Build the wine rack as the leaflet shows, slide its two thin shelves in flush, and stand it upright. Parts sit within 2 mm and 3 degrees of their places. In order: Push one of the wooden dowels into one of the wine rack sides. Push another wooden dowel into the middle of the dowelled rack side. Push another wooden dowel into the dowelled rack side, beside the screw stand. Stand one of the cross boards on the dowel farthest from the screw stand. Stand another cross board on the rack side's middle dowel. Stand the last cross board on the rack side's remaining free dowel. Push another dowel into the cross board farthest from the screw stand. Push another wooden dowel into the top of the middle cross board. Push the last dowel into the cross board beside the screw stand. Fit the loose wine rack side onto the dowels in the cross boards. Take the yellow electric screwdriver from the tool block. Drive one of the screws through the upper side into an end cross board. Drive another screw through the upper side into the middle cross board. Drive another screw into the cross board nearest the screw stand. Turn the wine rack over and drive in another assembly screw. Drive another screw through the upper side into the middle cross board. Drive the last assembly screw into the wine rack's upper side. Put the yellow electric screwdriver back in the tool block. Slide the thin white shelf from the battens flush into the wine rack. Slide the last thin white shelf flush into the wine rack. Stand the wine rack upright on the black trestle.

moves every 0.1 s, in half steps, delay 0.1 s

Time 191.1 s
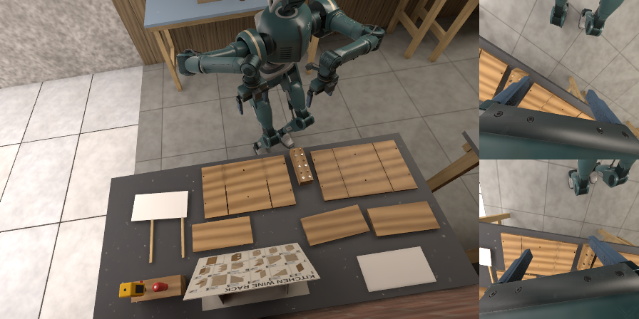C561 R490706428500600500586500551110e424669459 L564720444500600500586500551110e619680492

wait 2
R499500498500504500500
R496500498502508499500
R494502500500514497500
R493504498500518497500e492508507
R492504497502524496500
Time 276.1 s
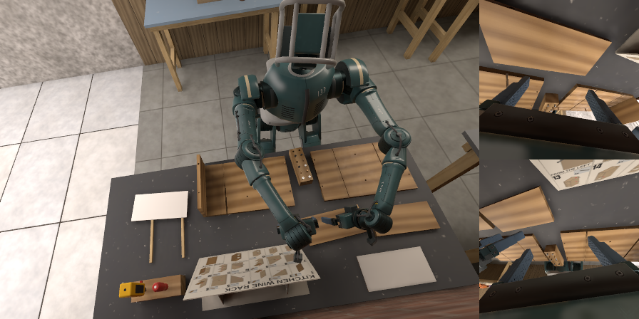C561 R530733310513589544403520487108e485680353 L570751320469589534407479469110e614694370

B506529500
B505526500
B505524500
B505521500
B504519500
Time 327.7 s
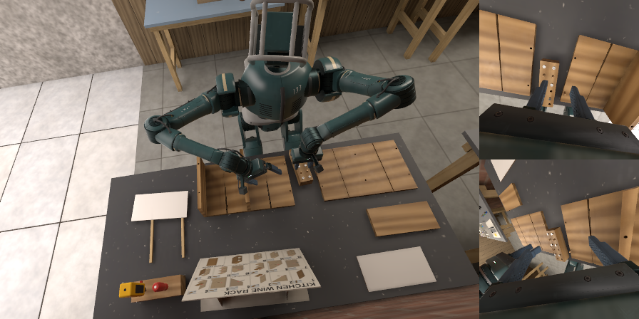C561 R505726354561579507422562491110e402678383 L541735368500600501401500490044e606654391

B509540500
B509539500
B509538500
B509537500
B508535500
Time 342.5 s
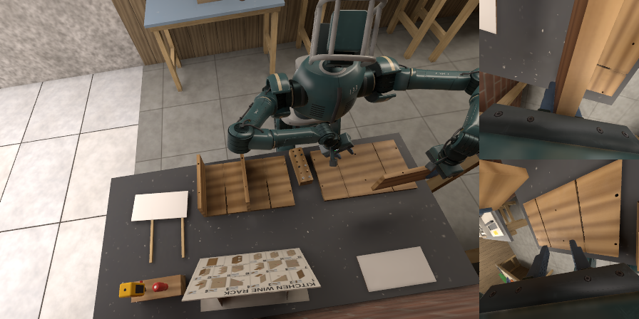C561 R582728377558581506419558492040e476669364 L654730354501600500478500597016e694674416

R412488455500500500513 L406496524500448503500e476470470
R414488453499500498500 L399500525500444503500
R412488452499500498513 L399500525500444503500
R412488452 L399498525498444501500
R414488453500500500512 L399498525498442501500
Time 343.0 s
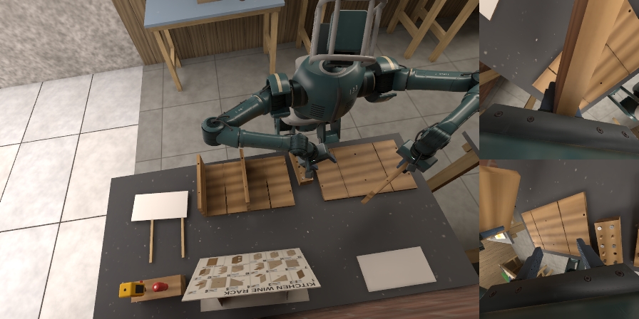C561 R559725365560580506420560492071e453679380 L631729359501600500437501578016e687667407

R414488453 L399498525497442503500
R411488453500500500512e467514550 L399498525498444504500e438464453
R412488455499500498500 L399498525500444503500e429460456
R414488453500500497512 L399498525498442501500
R412488452 L399500525498442501500
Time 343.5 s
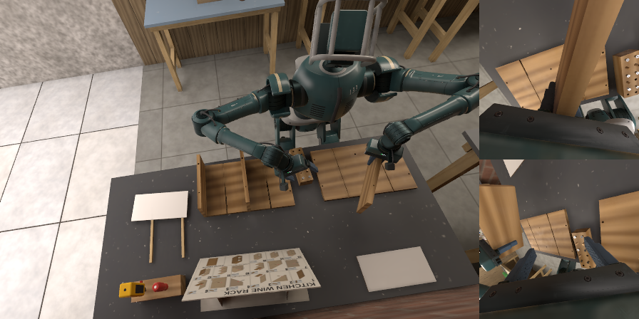C561 R538722354560580506421560493094e442684394 L607729365501600500409501541016e671658394

R417488453500500500507 L401498523497446503500
R429490461 L416498520497454503500
R447492472500500500500 L438498514498464501500
R471496485 L467498508498480501500
hold
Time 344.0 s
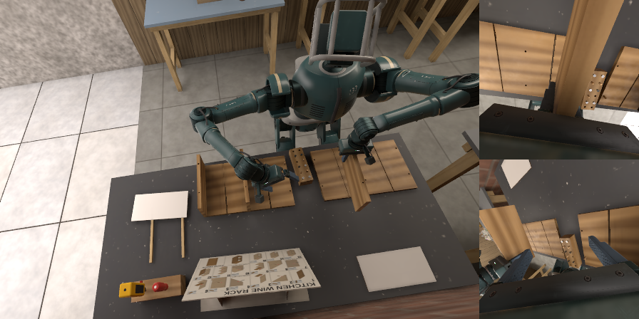C561 R517719342561579507422562493110e440687399 L582729371500600501400500493016e651651386

R500500500
L502498499497500500500
hold
hold
hold
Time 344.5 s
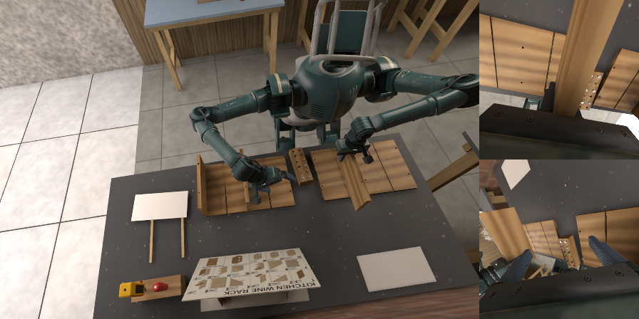C561 R515719341561579506421561493110e440687400 L580729372500600500401500490016e650650386

B499497500
B496492500
B493486500
B491481500
B488476500
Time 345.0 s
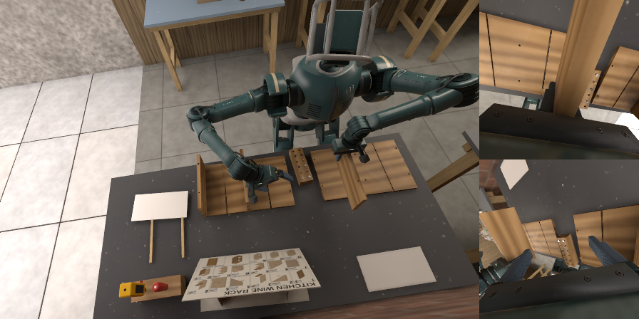C561 R511718343561579506421561493110e437687401 L576729373500600500400500490016e647650387

B486472500
B484468500
B483465500
B482463500
L500498500497500500500 B482462500
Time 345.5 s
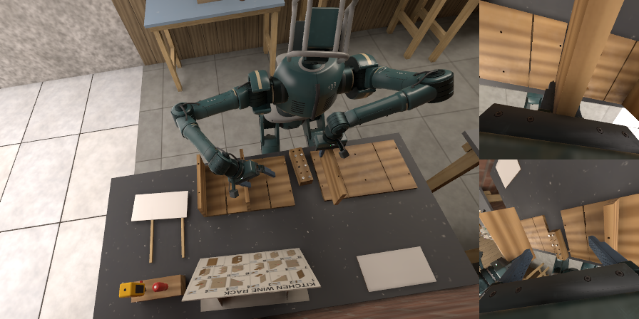C561 R494718348561579506421561493110e421687406 L559729378500600500400500490016e631650392

B482462500
B482463500
B483465500
B484467501
B486471501
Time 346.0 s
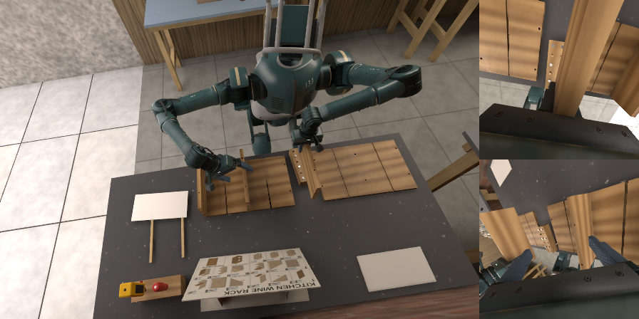C561 R474718355561579506421561493110e400687412 L539729385500600500400500490016e611650399

B488475500
B490479500
B492484500
B495490500
hold
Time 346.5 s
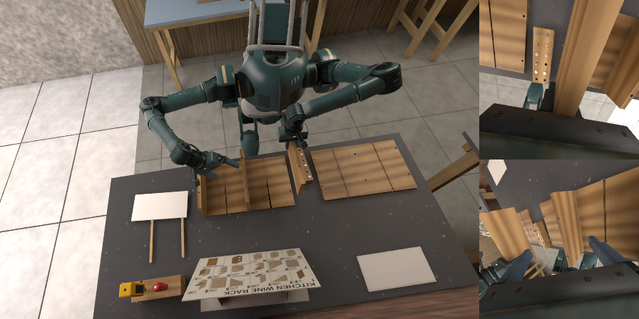C561 R463719358561579506422562492110e387687416 L528729389500600500401500490016e598650403

hold
hold
hold
hold
R537510505 L496534501
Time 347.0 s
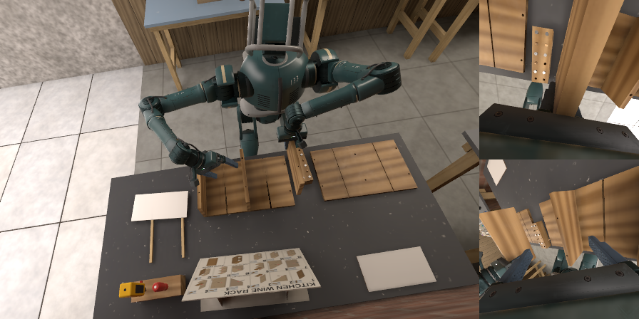C561 R462718359561579506421561492110e386687417 L527729389500600500401500490016e597650403

R576520511 L494572500
R594526513 L494592500500500500500
R594524513 L497586497
R593522515 L500582500
R587522514 L500576500
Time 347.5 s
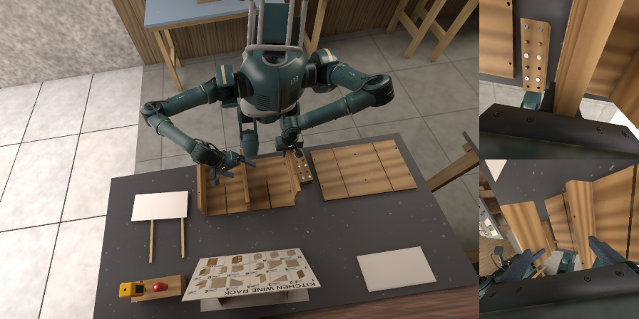C561 R481724361561579507421561492110e390686409 L526748389500600501400500490016e592657397

R553514509e522486470 L500548500
R520506504e509490489
hold
hold
hold
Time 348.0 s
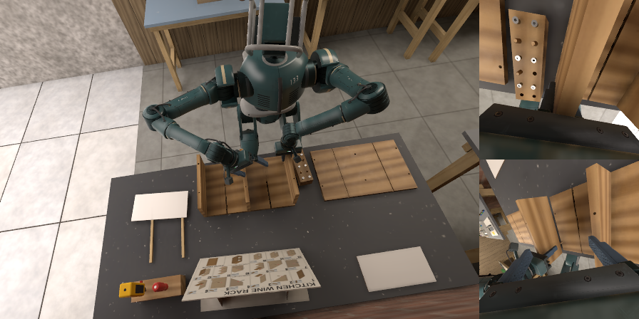C561 R491726363561579507421561492110e394684402 L526756389500600501401500490016e590662394

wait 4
L500498497
hold
hold
hold
L500502503
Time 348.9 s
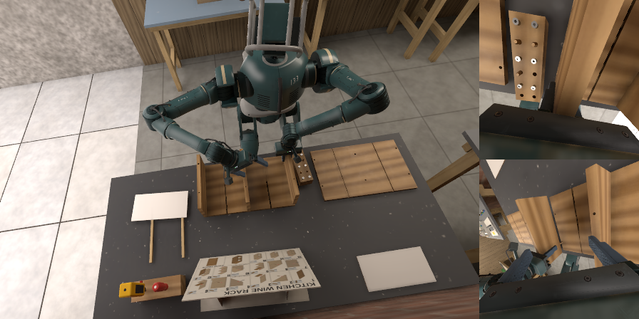C561 R491726363561579506422562492110e394684402 L526756389500600501401500490016e590662394

L498506504
L498508504
L498506501
L500506500
L502506499
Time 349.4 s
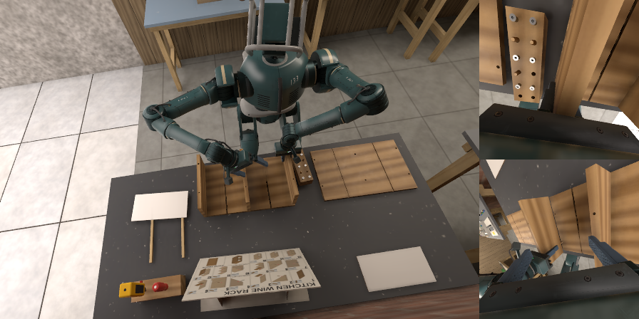C561 R491726363561579506422562492110e394684402 L525758390500600501400500490016e589663393

L500506500
L499504498
L499502498496500501500
hold
hold
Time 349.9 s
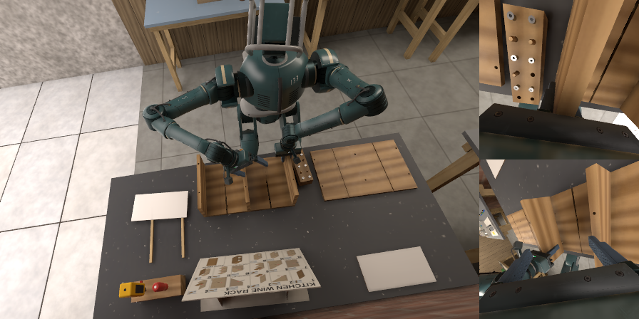C561 R491726363561579506422562492110e394684402 L525760390499600500401499490016e589664393

hold
L500504497
L500510497
L500516497
L500520497
L500526497
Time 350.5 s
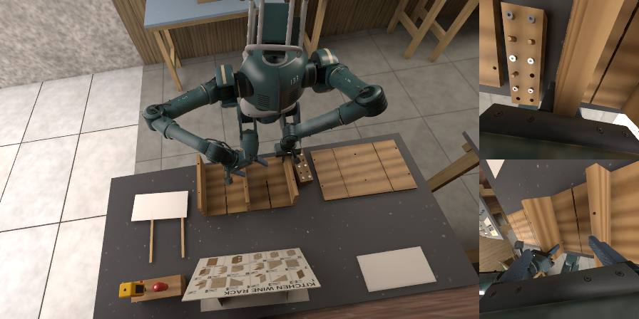C561 R491726363561579506422562492110e394684402 L525761390499600500400499490016e589665392

L500528497
L500532497
L500534497
L500538497e488518492
L500542497e485516492
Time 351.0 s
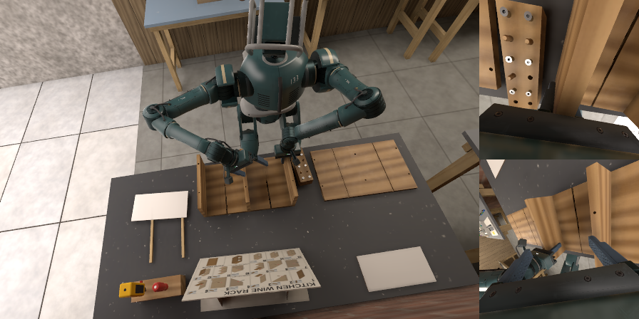C561 R491726364561579506422562492110e394684402 L525763390500600500400500490016e588666392

L500544497e486520491
Le486520491
hold
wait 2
L500530497
L500516497
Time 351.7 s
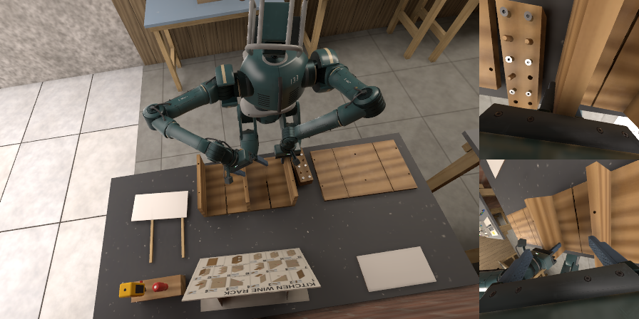C561 R491726364561579506422562492110e394684402 L525763390500600500400500490016e587666392

L500504497
L500494497500500500514
L500490497
hold
R500500500
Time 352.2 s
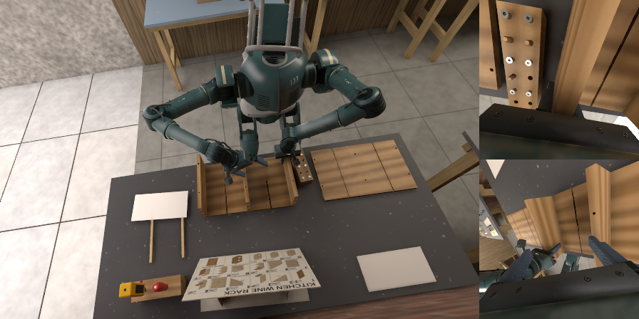C561 R491726363561579506422562492110e394684402 L525762389500600500400500490025e588665392

L500502500500500500506
L500500500
L500490500500500500505
L501454502
L500418500500500500503
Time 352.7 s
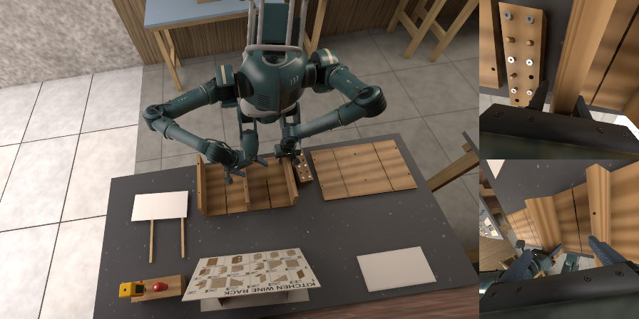C561 R491726363561579506422562492110e394684402 L525761390500600500400500490041e588665392

L501402492
L501406477501500502500
L506418452
L507436438
L504462454
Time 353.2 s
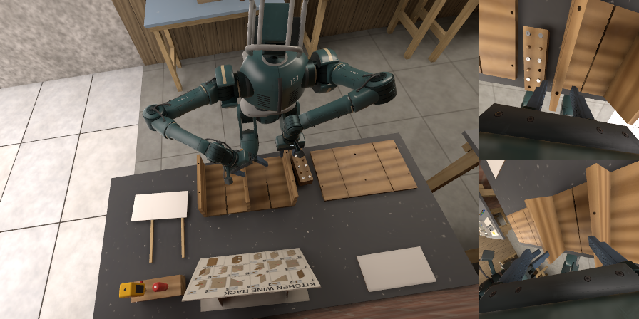C561 R491726363561579506422562492110e394684402 L526739384499600500401499490044e595656399

L503488482
hold
hold
hold
hold
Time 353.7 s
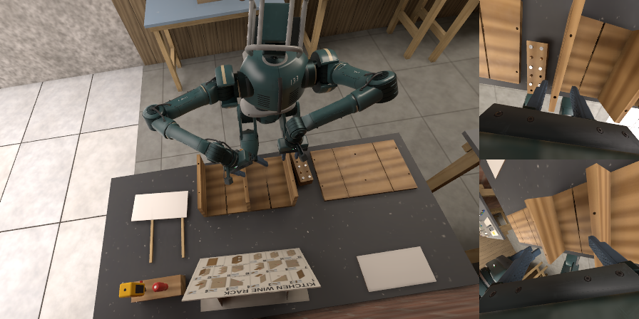C561 R491726363561579506422562492110e394684402 L527734378499600500401499490044e596656399

hold
L498502501
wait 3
R477494501499500508500 L518494503e515490511
R449486502499500517494 L542488506500500500495
R420476506497498527500 L575488509500498500500
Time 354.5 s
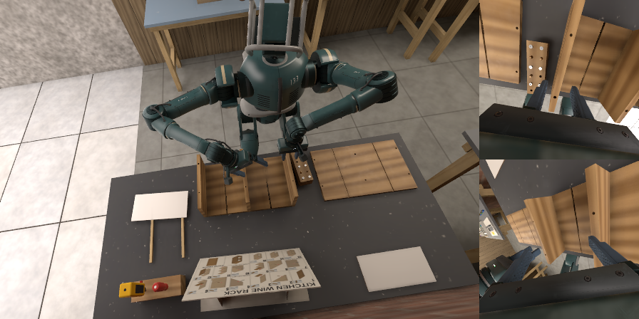C561 R489726363560580506420560492110e394684403 L528734379499600500401499490044e596655400

R403470508496498532496 L598496512500498500497
R395466507496498535500 L611502514
R391466506496498535496 L612502516499500498496
R391468506498496537500 L611502514500498497500e583516571
R391466506498496537496 L611502514500498497497e580522576
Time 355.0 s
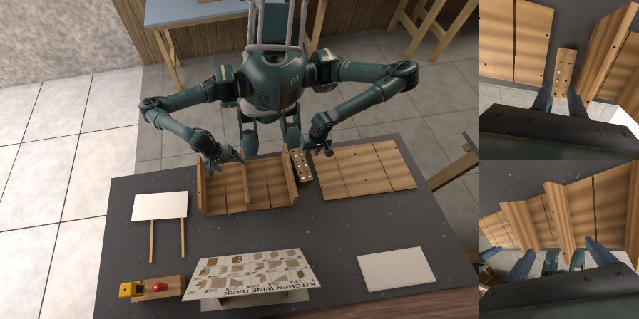C561 R465718364536593504407536490096e389682411 L552733382499600500401499489032e618657413

R391466506496496538500 L611502514e576530580
R392466507495498537500 L611502514500500500497e571536584
R409472505498498531500 L611500514502498499500
R432478504499498523500 L610500516502498499496
R462488502499498514500 L611502514
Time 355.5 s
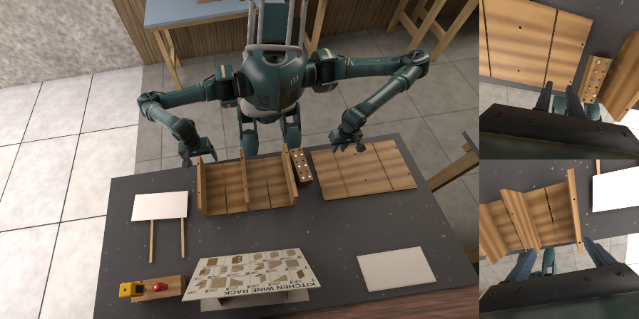C561 R438710366506600501401506487092e386682417 L581733386499600500401499488026e638665434

R486494502500500506497 L611502514499498498497e540566582
L611502514
L610502513
L593500512
L569500509
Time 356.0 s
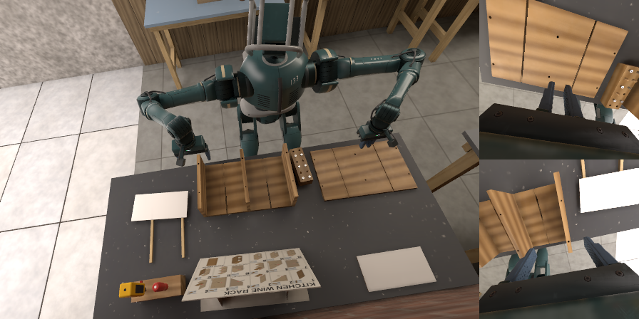C561 R433708366500600501401500486092e386682418 L609734390499600499401499486019e647681455

L538500504
L514500501502500499497
L502498499502498499497
hold
hold
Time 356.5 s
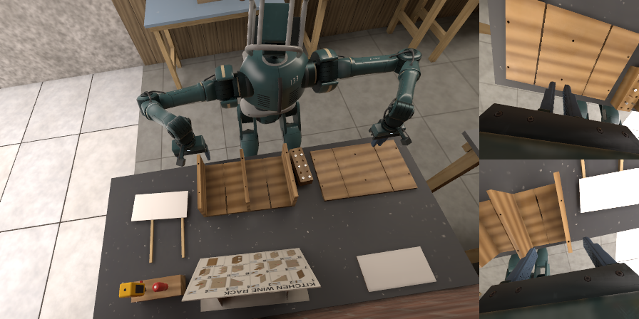C561 R433708366500600501401500486089e386682418 L619734391500600500401500486016e648685460

hold
hold
hold
R502502499
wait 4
B500496500
B499492500
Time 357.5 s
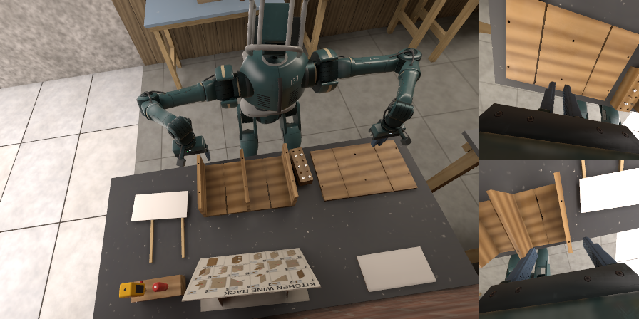C561 R433708366500600501401500486089e386682418 L619734391500600500401500485016e648685460

B498487500
B497483500
B497478500
B496474500
B496471500
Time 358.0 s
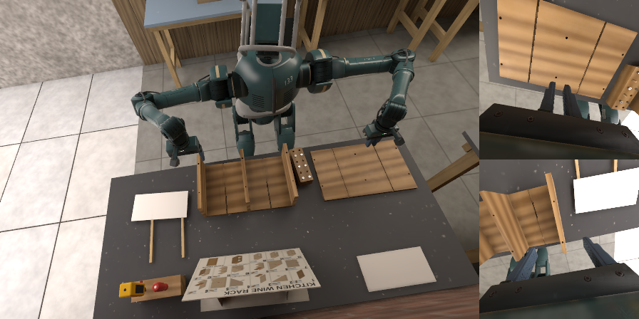C561 R426708366500600501401500486089e379682418 L611734391500600500401500485016e641685460

L500500500 B495468500
B495466500
B495464500
B495462500
B494461499
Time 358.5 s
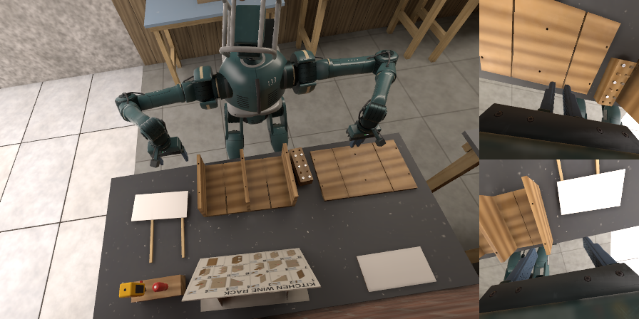C561 R409708366500600501401500486089e362682418 L594734391500600500401500485016e624685460

B494461499
B494461500
B495461500
B495461500
B495463500
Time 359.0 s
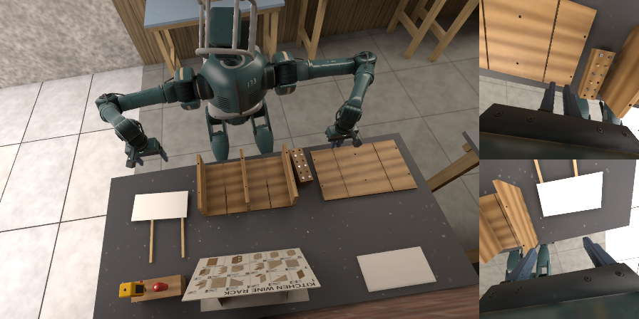C561 R388708366500600501401500486089e341682418 L574734391500600500401500486016e603685460

B495466500
B495468500
B495471500
B496474500
B497478500
